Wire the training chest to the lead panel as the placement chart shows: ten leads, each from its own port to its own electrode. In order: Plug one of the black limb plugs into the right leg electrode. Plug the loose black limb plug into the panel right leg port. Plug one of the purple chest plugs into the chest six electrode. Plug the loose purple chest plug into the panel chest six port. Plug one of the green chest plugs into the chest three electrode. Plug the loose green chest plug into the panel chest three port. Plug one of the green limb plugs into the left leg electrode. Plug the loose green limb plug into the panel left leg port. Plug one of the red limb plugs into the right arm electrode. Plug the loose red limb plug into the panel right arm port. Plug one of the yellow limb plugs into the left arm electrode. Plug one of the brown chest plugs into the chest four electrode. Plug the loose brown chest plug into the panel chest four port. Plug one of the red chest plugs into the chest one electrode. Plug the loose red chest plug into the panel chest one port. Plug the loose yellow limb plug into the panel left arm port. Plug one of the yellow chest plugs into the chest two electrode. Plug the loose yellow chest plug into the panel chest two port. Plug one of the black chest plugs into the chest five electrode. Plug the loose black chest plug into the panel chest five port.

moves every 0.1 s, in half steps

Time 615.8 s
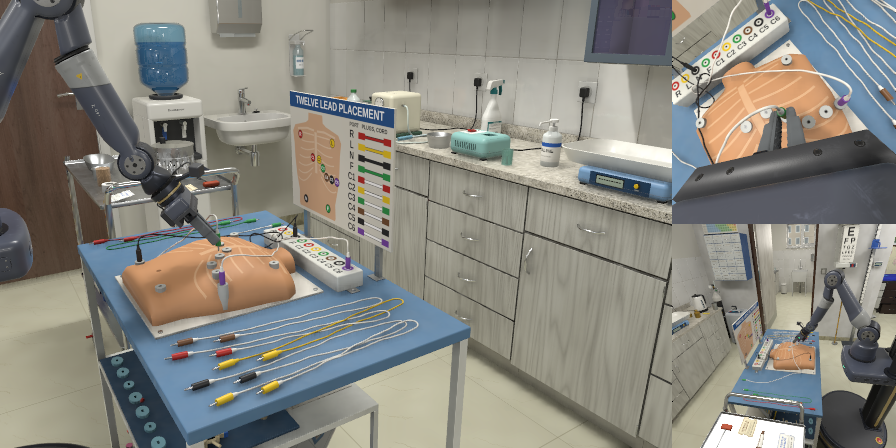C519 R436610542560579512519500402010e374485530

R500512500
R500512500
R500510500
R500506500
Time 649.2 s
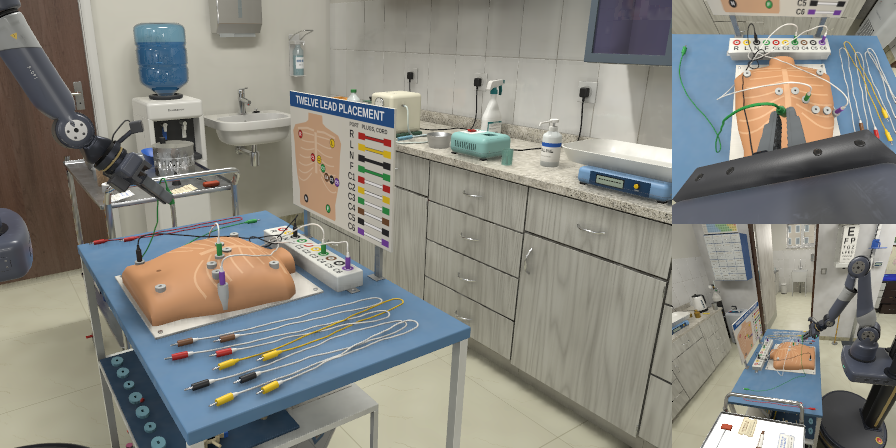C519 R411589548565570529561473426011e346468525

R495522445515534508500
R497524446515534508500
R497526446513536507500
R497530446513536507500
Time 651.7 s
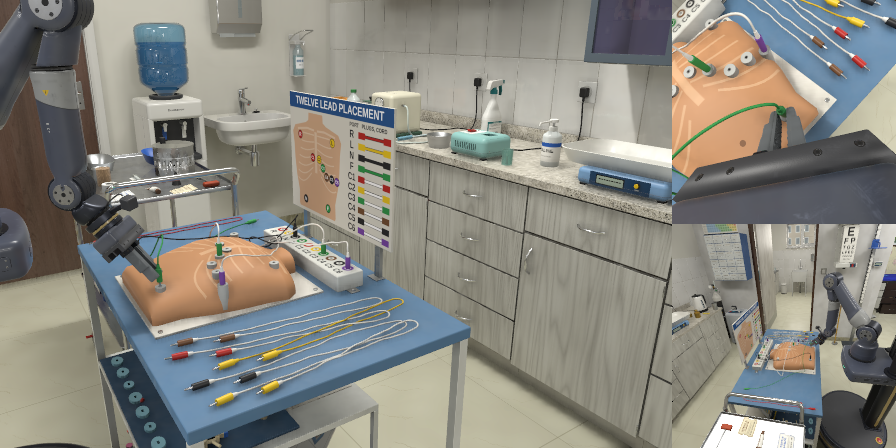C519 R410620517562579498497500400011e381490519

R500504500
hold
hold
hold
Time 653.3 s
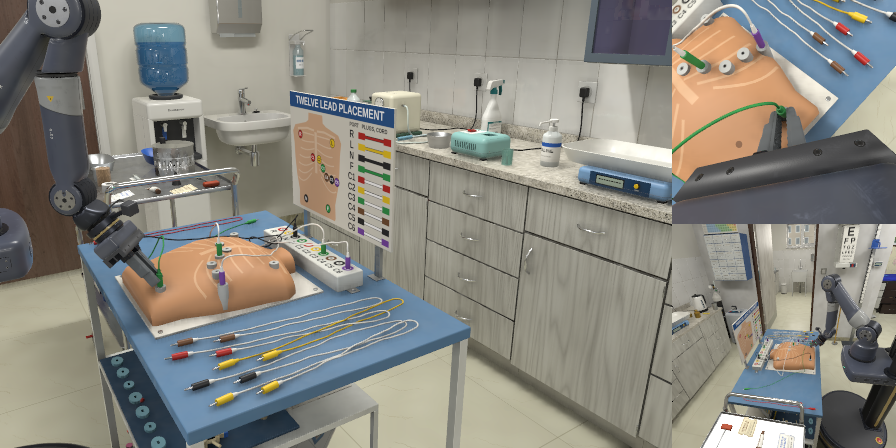C519 R410623517562579498497500400011e383493518

R498496500500500500510
hold
hold
hold
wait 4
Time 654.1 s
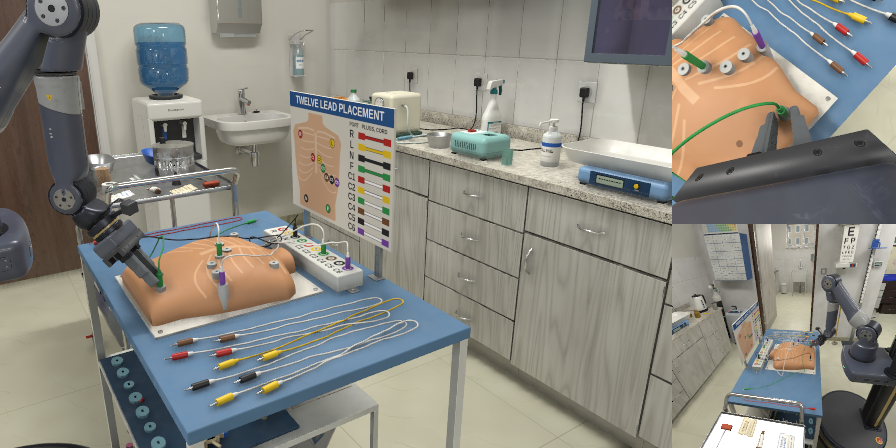C519 R410622517562579498497500400021e383492518

R500502500
R500502502
hold
hold
hold
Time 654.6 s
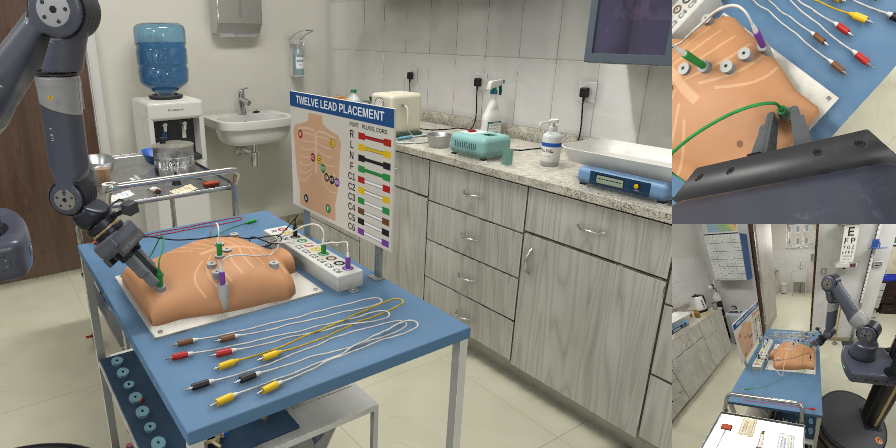C519 R410623517562579498497500400021e383493519

R496478501500500498500
R491456502499498494500
R488434507498494489500
R488422516499486487500
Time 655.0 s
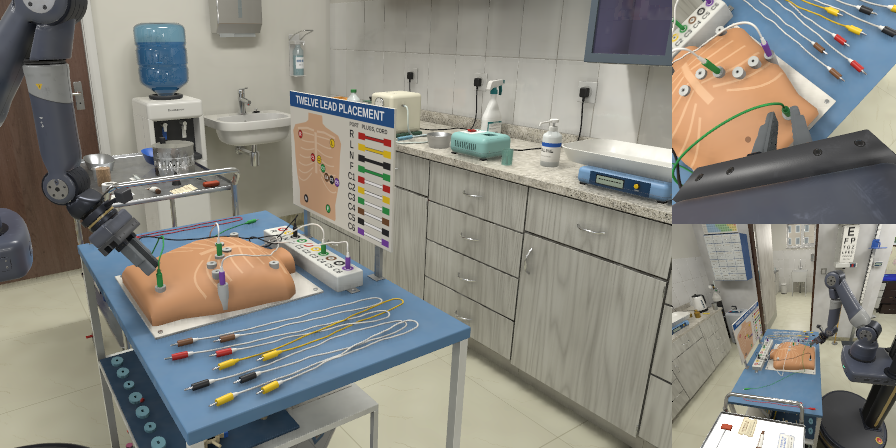C519 R409616518564577499499500400021e376485519

R490420524495476486500
R493426531493470488500
R495438538490466489500
R499446539491466487500
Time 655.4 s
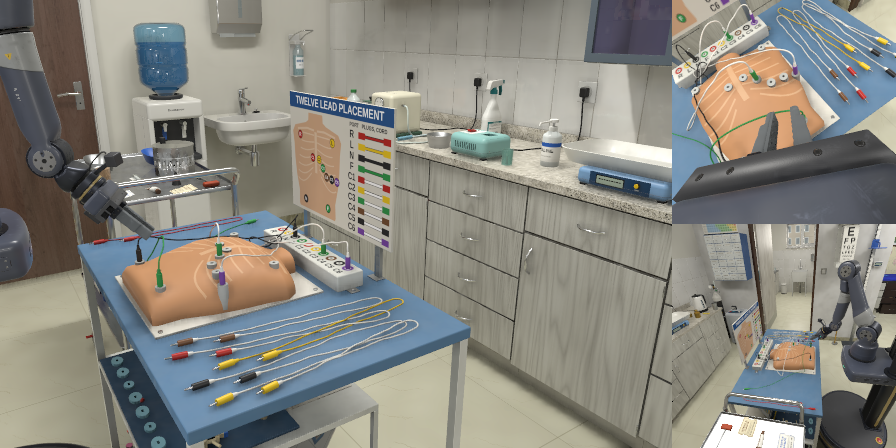C519 R407598525571570510520493402021e358473519

R500454541490466489500
R502460544488466489500
R505466548488466489500
R505472548488466491500
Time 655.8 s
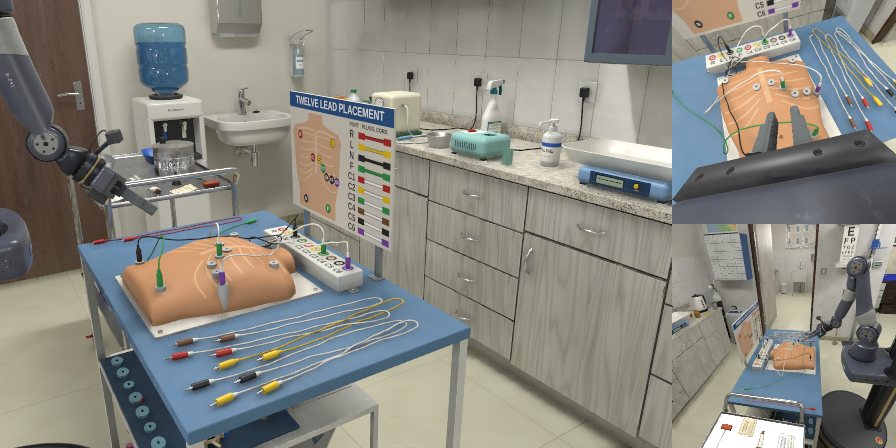C519 R407590533572566521541484410021e347468520

R505476547485466492500
R505480547485466492500
R507482549486466490500
R507484547486466490500
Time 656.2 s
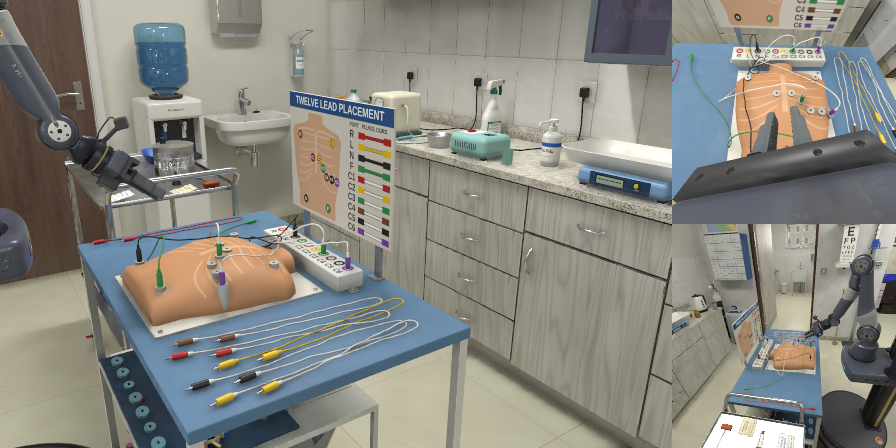C519 R408585545569564534563470428021e342467522

R507488547485466492500
R507490547485468492500
R507492549484468490500
R509494549484468490500
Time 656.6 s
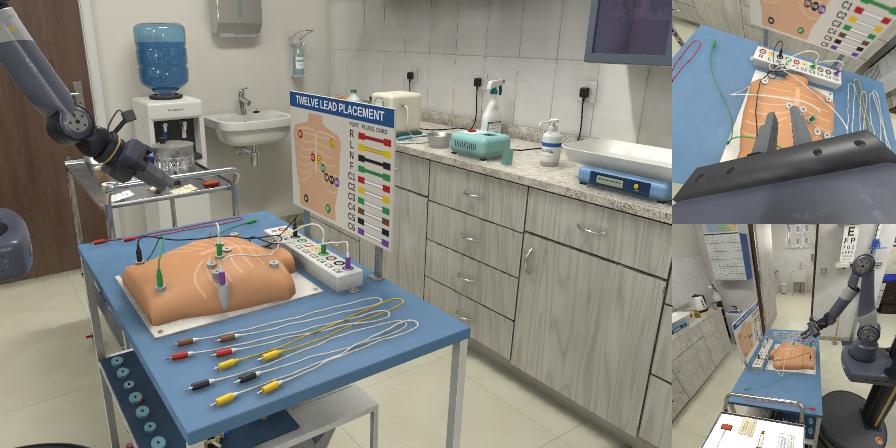C519 R410582556564564543576458450021e341467524

R509496547483468492500
R507498547483468492500
R507498547484468490500
R509500547484468490500
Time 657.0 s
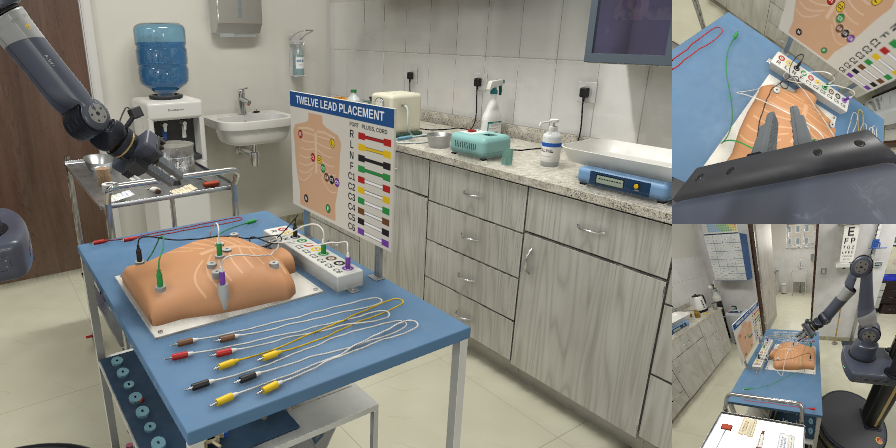C519 R412582566557566549582447476021e343467527

R510502546482468489500
R508504545482468488500
R508504545482470488500
R509504547482470488500
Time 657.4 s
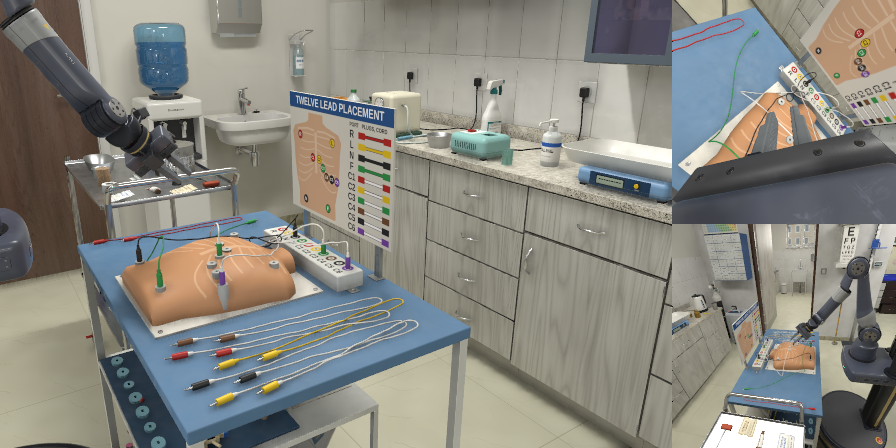C519 R414583577551568553579439503021e346469531

R509506547482470488500
R508506545482470488500
R508508545483470486500
R508510545483472486500
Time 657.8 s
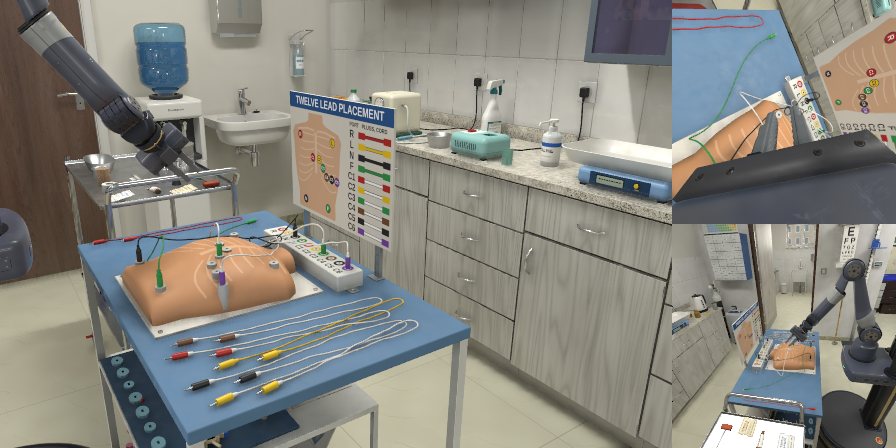C519 R416584587545571554569434529021e350471536

R510510546483472486500
R510510544481472483500
R510512546481472483500
R510510546483472484500
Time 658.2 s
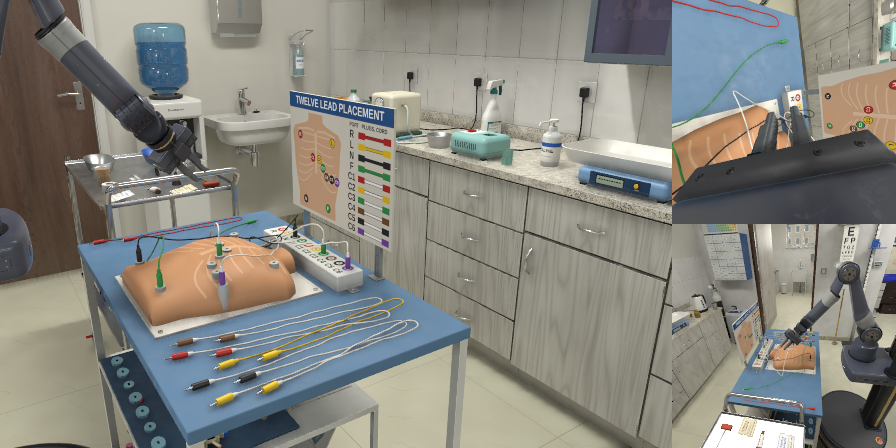C519 R418587597543573553552432552021e353474542

R510512546483472484500
R510514544481472483500
R510516544482472481500
R510516546484472482500
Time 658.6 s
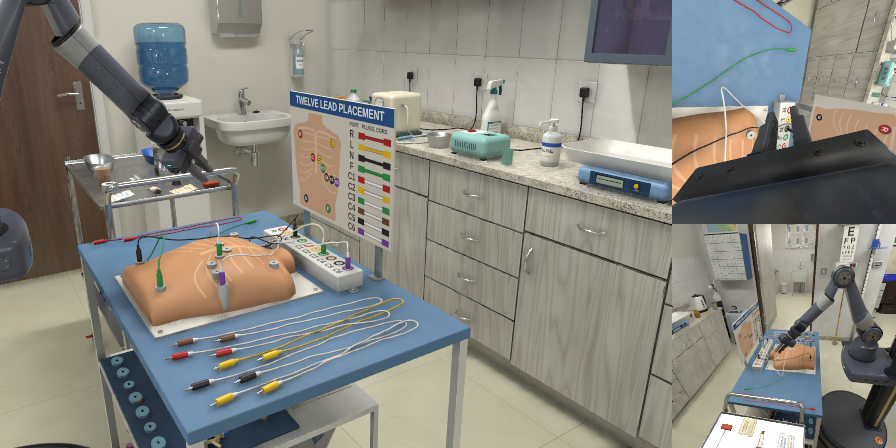C519 R420590607541575552533435568021e356478548

R510516546484474482500
R510518546484474480500
R510520546484472480500
R512520546484474480500
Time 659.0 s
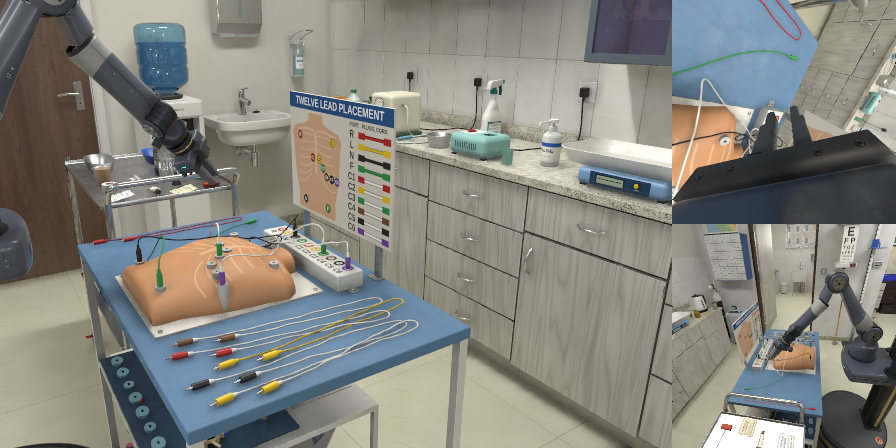C519 R423595618541575551505442582021e360483556

R512520546484474480500
R512522546485474478500
R512524546485474478500
R512524546485474478500
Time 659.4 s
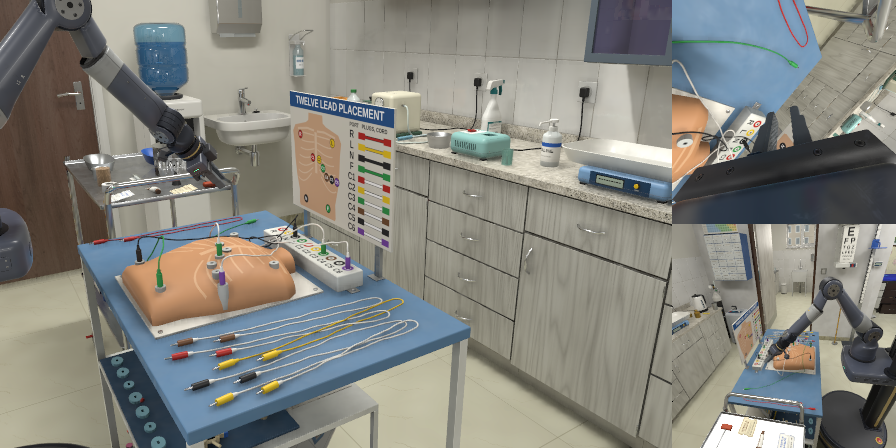C519 R426601629543575550479454586021e362490564

R512526546485476478500
R514528546485476478500
R513530548485474476500
R513530548485474476500
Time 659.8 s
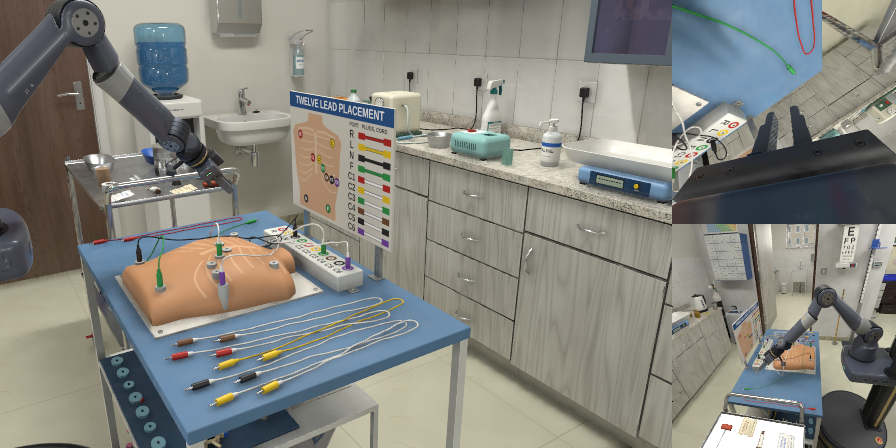C519 R429608639546573550456470584021e365499572

R511534548487476476500
R514538546487476476500
R514544546488474474500
R512544544489476477500
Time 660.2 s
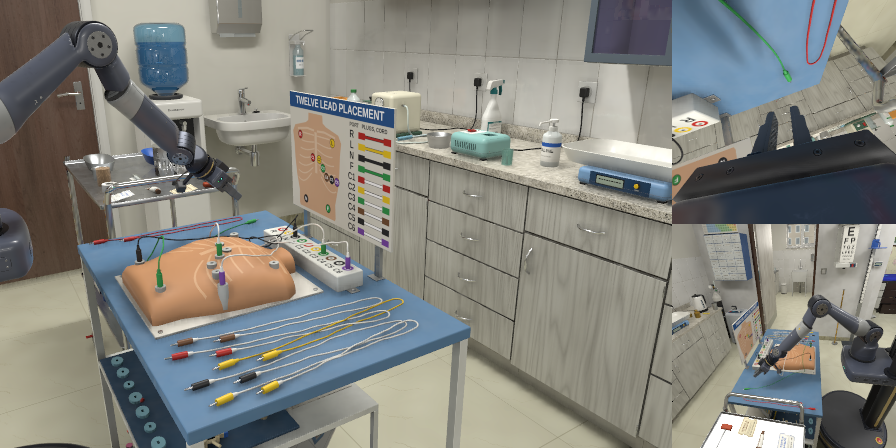C519 R431615649549570551438486578021e367510580

R511548540493480480500
R509548531495486486500
R506544520498492493500
R504530511
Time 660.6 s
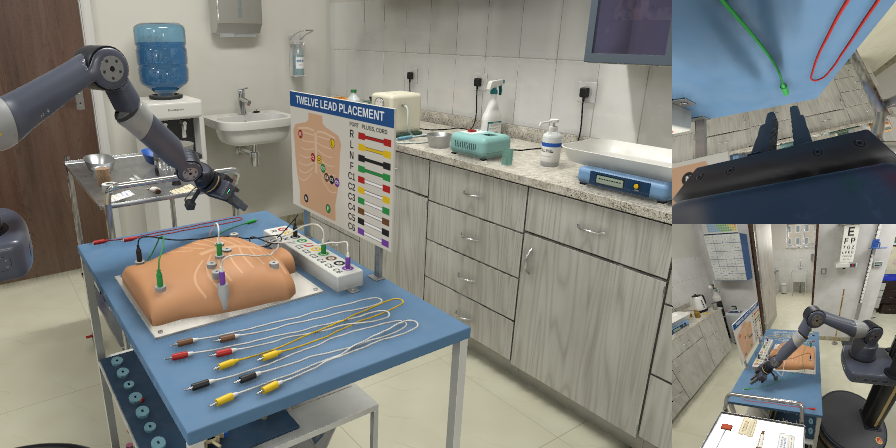C519 R434628657551567554427500569021e369522585

R501514504
hold
hold
hold
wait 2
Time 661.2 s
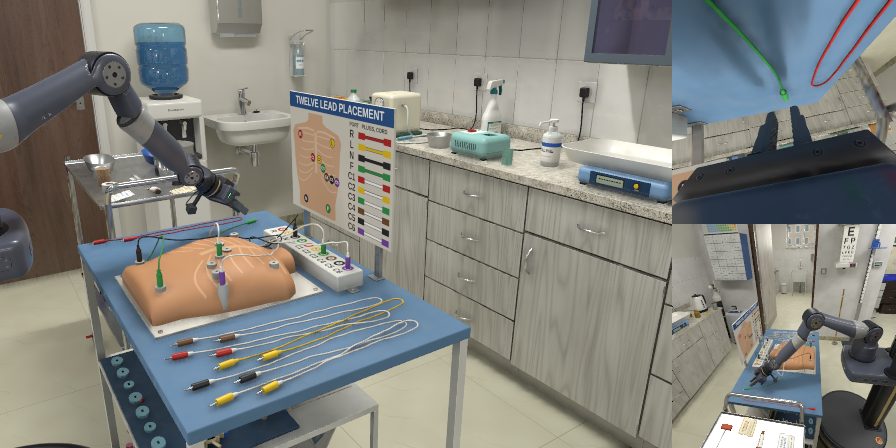C519 R434630658551567554427500569021e370524586

R499496496
hold
hold
R501498496
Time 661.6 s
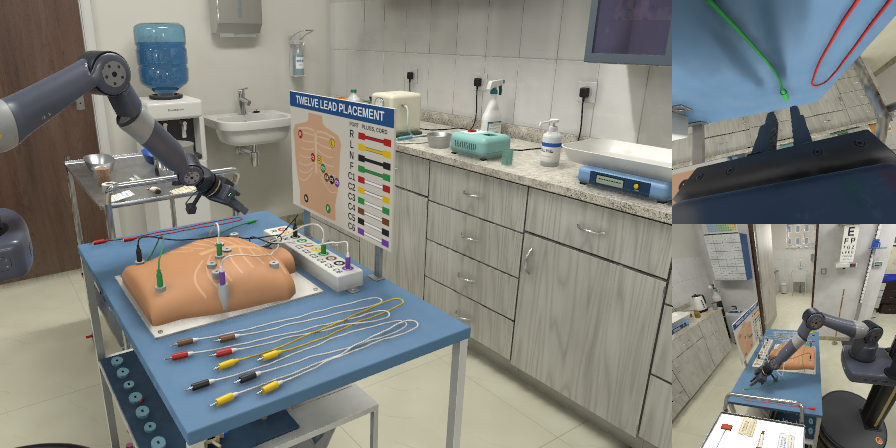C519 R434630658551567554428500569021e370524586

hold
R500498500
R507504512
R517514523503500497500
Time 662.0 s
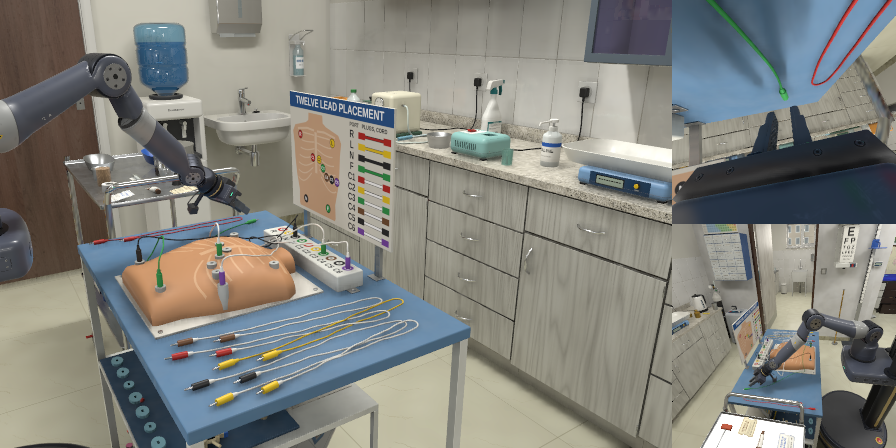C519 R435630659551567554427500569021e370525586

R524526528506502493500
R524532530508504492500
R516530520
R504524507
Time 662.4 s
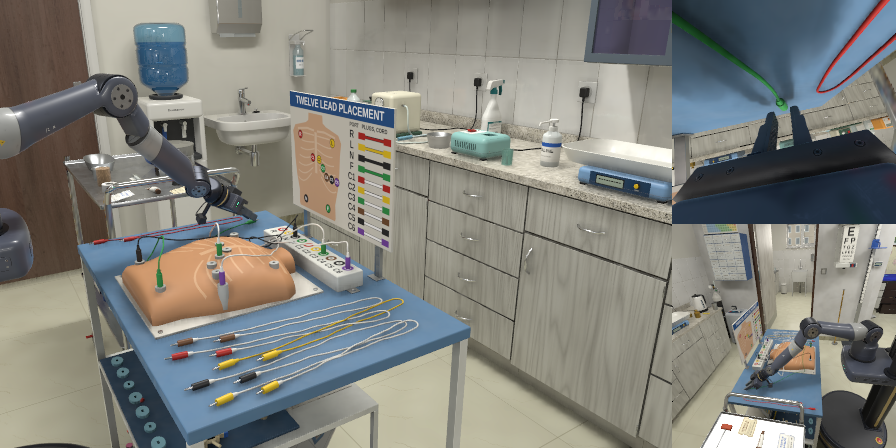C519 R439637665555562556429500570021e371537589

R500516500
R500510498
R500506498
R501504496502500499479
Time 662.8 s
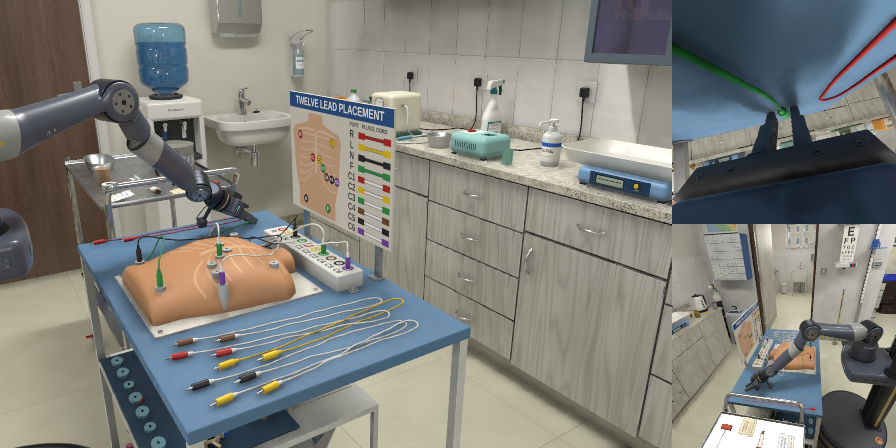C519 R440640665555562556429500570021e372540589

hold
R499500498500500500500
hold
hold
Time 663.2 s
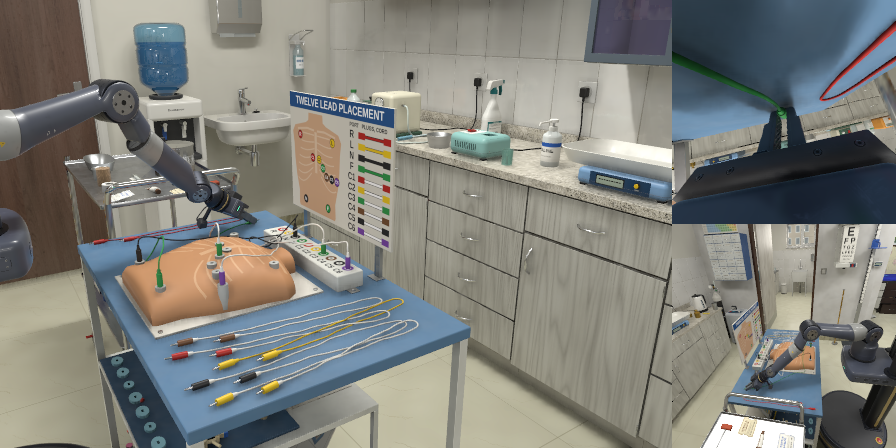C519 R440640665556561556429500570011e372540589

R499500498
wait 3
R499480494
R502458490
R509438481503506503500
R512434474507512506500
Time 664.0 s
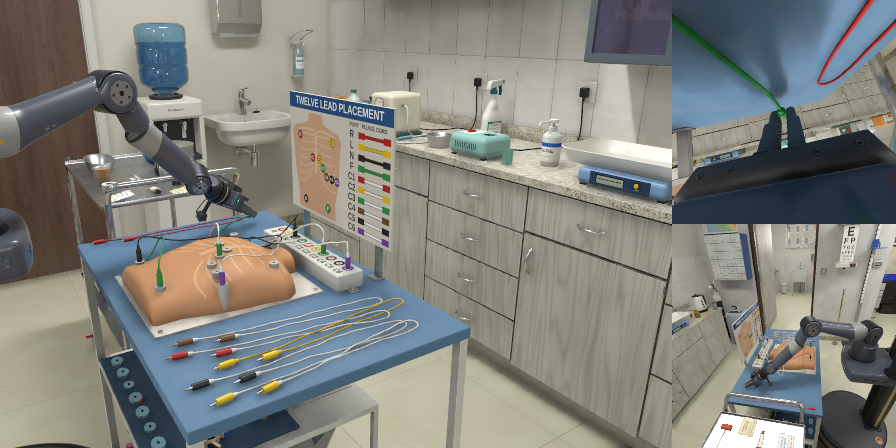C519 R440632663556561556430499571011e371533587

R510442474512518509500
R510454476517524514500
R510462476519526517500
R510464474519526517500
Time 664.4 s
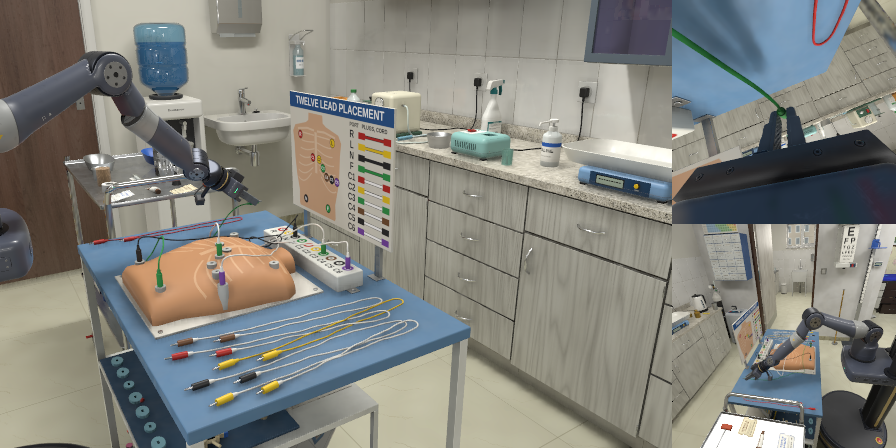C519 R443622658559561553443484581011e371523584

R512466474521528517500
R512468474519528517500
R510468474519526517500
R510470474519526517500
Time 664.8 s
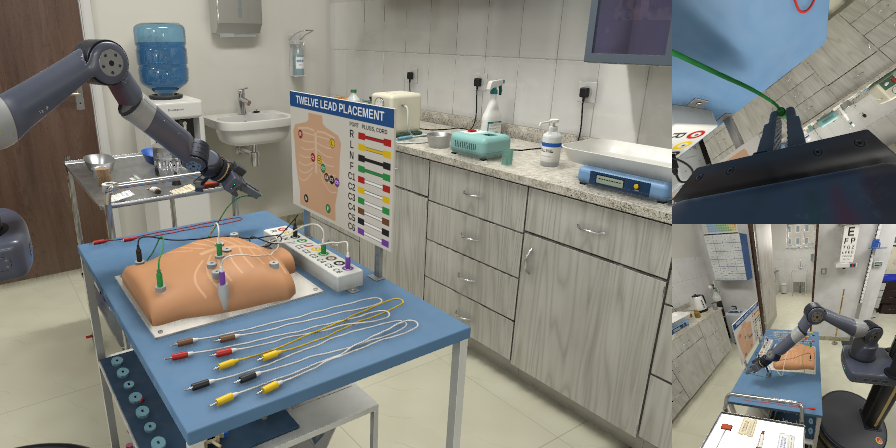C519 R445616654561561550461468586011e371517581

R512472474521528517500
R512472474521528515500
R513474472519528515500
R513474472519526515500
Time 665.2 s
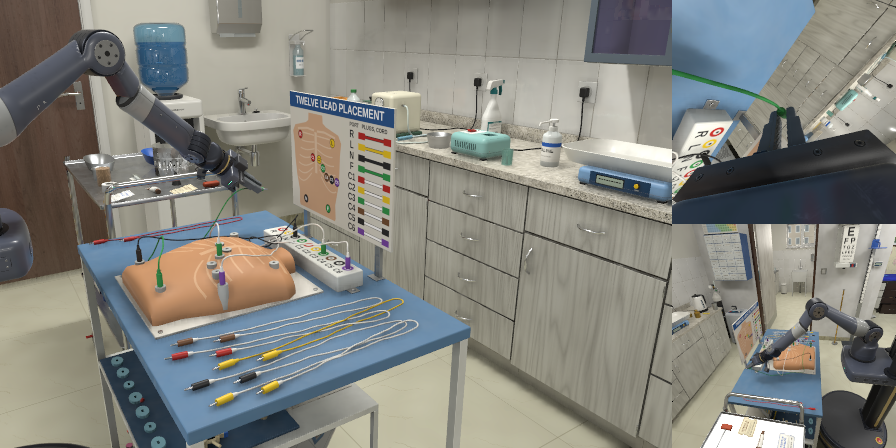C519 R449609648564562546487449585011e370512578

R513476472521526515500
R513476472521526515500
R513476472521528515500
R513480472521528515500
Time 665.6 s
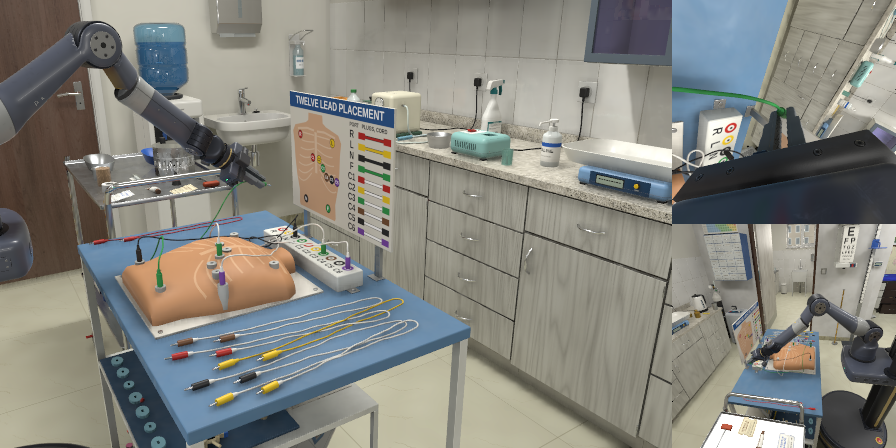C519 R451605643565562543508438578011e371508575

R515480471521526515500
R515480471521526515500
R513480470521526515500
R513480470521526513500
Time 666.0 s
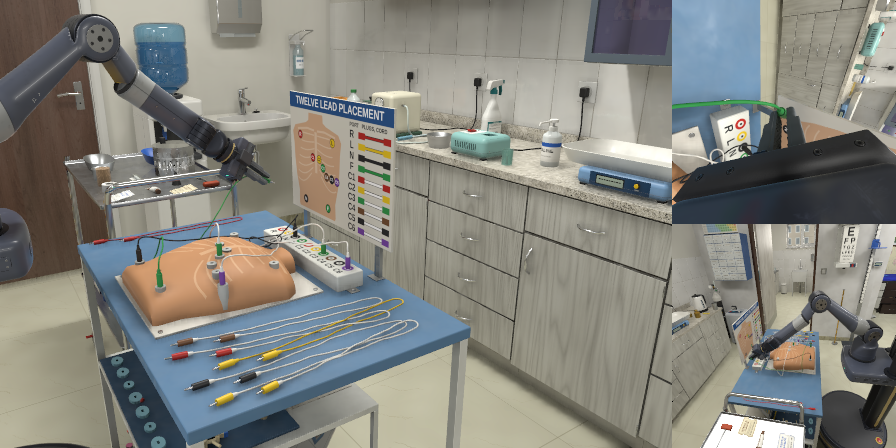C519 R455600637567563539533428561011e371505572

R515482471520526513500
R515486471519526515500
R515486471521528515500
R516486469521528513500
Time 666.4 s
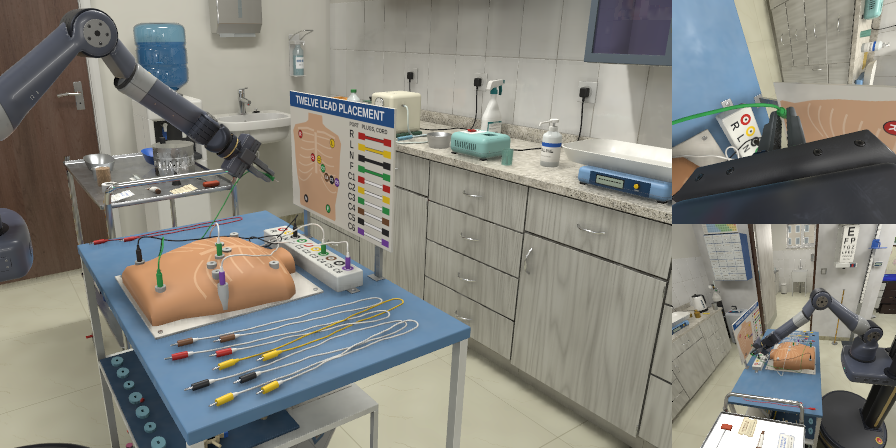C519 R459597631567565536552424540011e372502568

R515488471521526513500
R516488469521526513500
R516490469521526513500
R516492469521528513500
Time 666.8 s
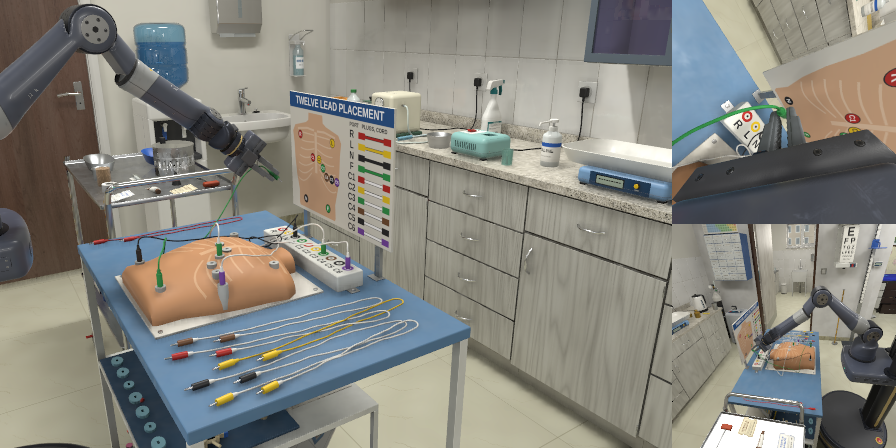C519 R462595625567566533564425519011e373500565

R516494469521528513500
R518494467521526513500
R518496467521526513500
R516500467521526513500
